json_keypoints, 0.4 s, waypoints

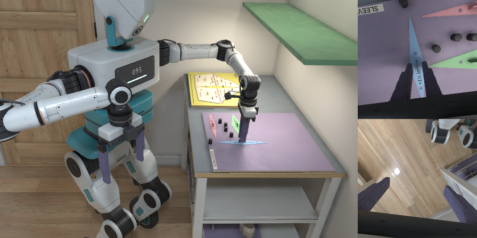R 349 -269 167, 0 0 -100, 0 100 0, 128. L 467 309 37, 0 0 -100, -64 77 1, 22. Base. Camera 941 -781 795, -52 69 -51, 79 62 3
{"right": {"points": [349.3, -268.9, 286.6, 349.1, -342.9, 166.6, 349.3, -194.9, 166.6]}, "left": {"points": [467.0, 308.6, 156.8, 453.0, 325.2, 36.9, 480.1, 292.7, 36.7]}, "base": [0.0, 0.0, 0.000]}

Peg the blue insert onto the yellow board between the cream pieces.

{"right": {"points": [349.2, -268.5, 286.5, 349.1, -342.4, 166.5, 349.3, -194.4, 166.6]}, "left": {"points": [466.3, 308.7, 147.0, 452.4, 325.1, 27.0, 479.8, 292.9, 26.9]}, "base": [0.0, -0.1, 0.000]}
